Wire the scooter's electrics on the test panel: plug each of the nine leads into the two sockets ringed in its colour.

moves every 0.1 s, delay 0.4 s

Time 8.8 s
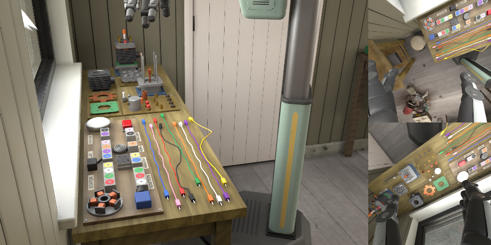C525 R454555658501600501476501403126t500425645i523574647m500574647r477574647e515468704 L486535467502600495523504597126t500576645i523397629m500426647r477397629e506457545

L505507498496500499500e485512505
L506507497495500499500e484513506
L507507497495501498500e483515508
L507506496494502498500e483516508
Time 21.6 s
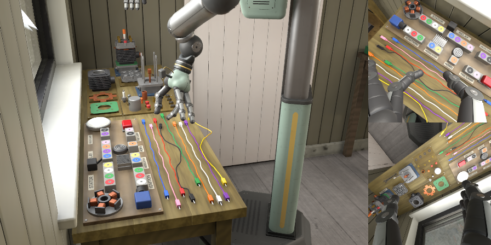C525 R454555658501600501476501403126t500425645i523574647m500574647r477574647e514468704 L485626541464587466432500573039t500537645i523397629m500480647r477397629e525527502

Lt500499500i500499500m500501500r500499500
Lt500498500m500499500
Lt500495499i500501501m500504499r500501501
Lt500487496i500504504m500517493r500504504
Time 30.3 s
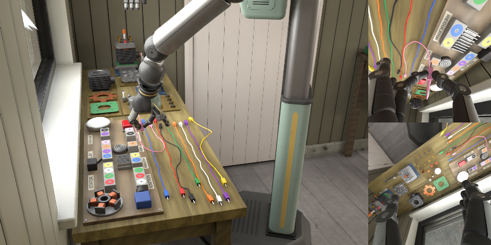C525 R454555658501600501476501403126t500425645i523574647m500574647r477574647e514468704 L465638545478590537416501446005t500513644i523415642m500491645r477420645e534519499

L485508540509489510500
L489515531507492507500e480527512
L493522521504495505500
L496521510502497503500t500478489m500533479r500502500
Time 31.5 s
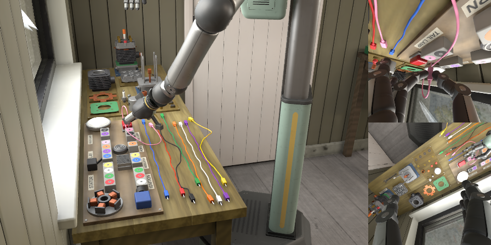C525 R454555658501600501476501403126t500425645i523574647m500574647r477574647e514468704 L451649576443566549437503423006t500514645i523416643m500490646r477423645e521539506

L502504502i500503501
L501503502
L501503502
L501504501
L502505500
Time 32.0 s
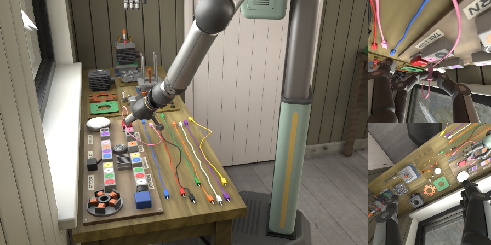C525 R454555658501600501476501403126t500425645i523574647m500574647r477574647e514468704 L451650576444566550437506423006t500514645i523420644m500490646r477422645e521540507

L502505500
L501504501500500500500t500485494m500521489
Lt500483492m500525486
L501502501t500480490m500528483
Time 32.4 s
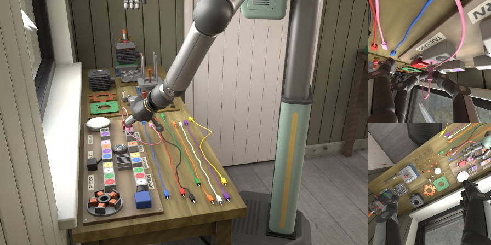C525 R454555658501600501476501403126t500425645i523574647m500574647r477574647e514468704 L451652577445566551437507423006t500514645i523422645m500490646r477422645e520541507

Lt500478489m500531481
Lt500475486m500536476
L501504501t500475487
L501507501
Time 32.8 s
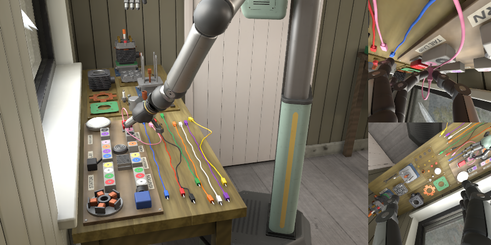C525 R455555658500600501476501403126t500425645i523574647m500574647r477574647e514468704 L451653577444566551437507423006t500514645i523422645m500491645r477422645e520542508

L502509501
L501508501
L502510501
L502512501
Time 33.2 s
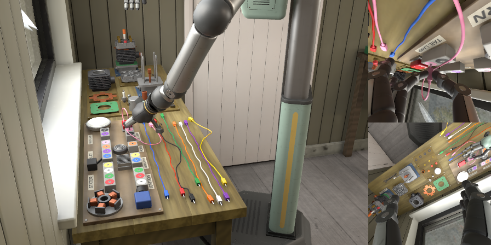C525 R454555658501600501476501403126t500425645i523574647m500574647r477574647e514468704 L451653577444565551437507423005t500513644i523422645m500491645r477422645e520542508

L502514501
L502515501
hold
hold
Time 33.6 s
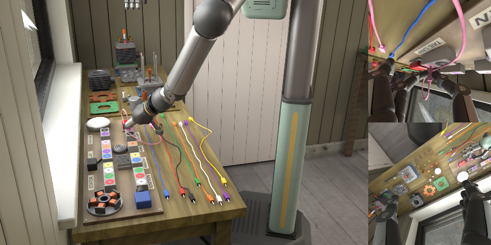C525 R455555658500600501476501403126t500425645i523574647m500574647r477574647e514468704 L451654577444565551437506423005t500513644i523422645m500491645r477422645e519544509

L501512501
hold
L502510501m500536477
L502505501
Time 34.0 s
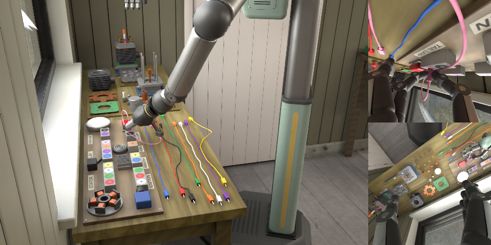C525 R455555658500600501476501403126t500425645i523574647m500574647r477574647e514468703 L451655577444565551437506423005t500512643i523422645m500490645r477422645e519545509

L502500500
L502498500
L502497500
hold
Lt500478489i500501501m500533480r500501500
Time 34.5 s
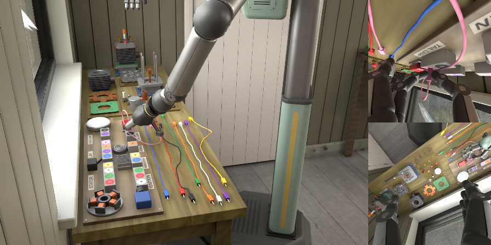C525 R454555658501600501476501403126t500425645i523574647m500574647r477574647e514468703 L451655577444565551437507423005t500512644i523422645m500490645r477422645e519544509

Lt500477488m500534478
Lt500476487m500536477
Lm500535477r500499499
Lt500483492i500494497m500527485r500493496
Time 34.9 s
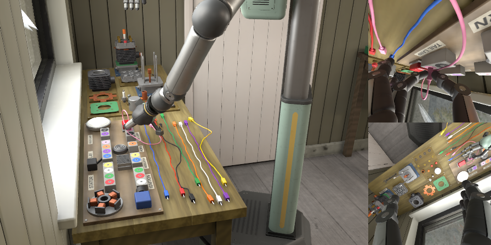C525 R454555658501600501476501403126t500425645i523574647m500574647r477574647e514468704 L451655577445566551437507423005t500513644i523422645m500490645r477422645e520543508

Lt500496498i500483490m500508496r500486493
L502497500t500506501i500482490m500494501r500480489
L504495498t500507501m500492501r500484490
L509489493t500507501i500488490m500491501r500488491
L514482487t500504501i500492493m500494501r500495496
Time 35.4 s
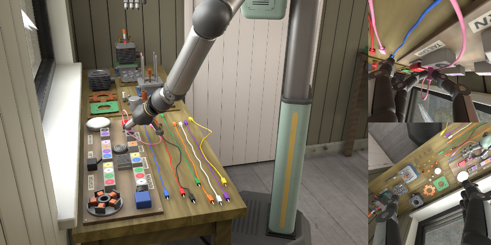C525 R454555658501600501476501403126t500425645i523574647m500574647r477574647e514468704 L451655577445566551437507423005t500513644i523420644m500490646r477420644e520543508

L517475479496503496500t500502500m500498500
L518470473492506492500m500501500
L517471469488509488500r500496496
L518478467484512485500
